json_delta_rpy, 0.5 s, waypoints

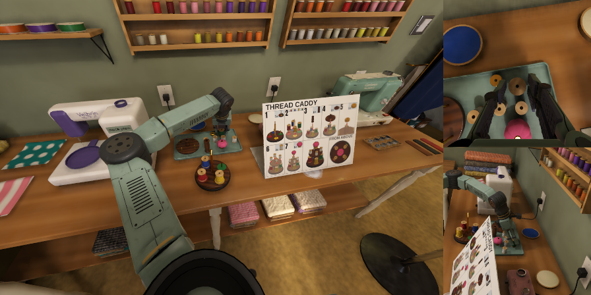R 870 -180 52, 44 -10 -89, -23 -97 0, 41. Base. Camera 236 -20 536, 71 -18 -68, -25 -97 0

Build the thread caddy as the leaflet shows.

{"arm": {"position": {"x": 0.3, "y": 0.2, "z": -8.1}, "rotation": {"roll": -0.1, "pitch": 0.0, "yaw": 0.0}, "grip": 0.01}, "base": {"forward": -0.1, "left": 0.1, "turn_left": 0.0}}
